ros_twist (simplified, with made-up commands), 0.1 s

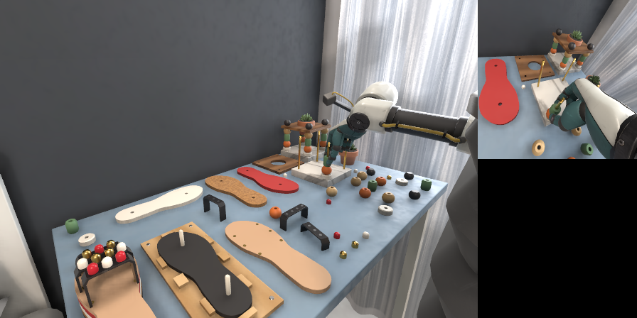R 468 -385 86, 23 20 -95, 64 -77 0, 9, tips 14 29 124, 15 63 125, 6 45 62, -10 43 56, -22 41 51. Base. Camera 133 293 346, 69 -64 -33, -69 -72 -4

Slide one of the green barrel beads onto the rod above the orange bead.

twist: {linear: {x: -0.001, y: -0.001, z: 0.014}, angular: {x: 0.00, y: 0.00, z: 0.00}}
gripper: {position: 0.000}
thumb: {thumb_x: -0.004, thumb_y: -0.045, thumb_z: 0.012}
index: {index_x: -0.007, index_y: 0.043, index_z: 0.014}
middle: {middle_x: 0.000, middle_y: 0.000, middle_z: 0.000}
ring: {ring_x: 0.000, ring_y: 0.000, ring_z: 0.000}
little: {little_x: 0.000, little_y: 0.000, little_z: 0.000}
cmd_vel: {linear: {x: 0.000, y: 0.000}, angular: {z: 0.00}}
